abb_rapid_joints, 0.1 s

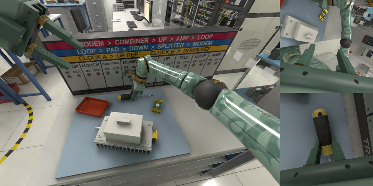R joints 82 7 -77 48 -120 90 98, 614 -22 27, -1 34 -94, 100 3 0, 28. L joints 109 53 -69 106 154 -91 89, 444 125 364, 1 -71 -71, 2 -71 71, 56. Torso joints 302. Base. Head -7 44. Camera 162 -10 491, 71 -9 -70, -12 -99 0
T_ROB_R: MoveAbsJ [81.9,7.3,-76.6,47.9,-119.7,89.5,98.4], vmax, fine, tool0;
T_ROB_R: g_MoveTo 27.7;
T_ROB_L: MoveAbsJ [109.1,52.6,-69.2,105.6,154.3,-91.1,88.8], vmax, fine, tool0;
T_ROB_L: g_MoveTo 56.1;
Set_torso [302.1];
Set_base [0.0,0.0,0.0];
Set_head [-7.1,44.1];

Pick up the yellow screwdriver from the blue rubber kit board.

T_ROB_R: MoveAbsJ [82.0,7.3,-76.6,47.9,-119.7,89.7,98.4], vmax, fine, tool0;
T_ROB_R: g_MoveTo 0.3;
Set_base [0.0,-0.1,0.0];
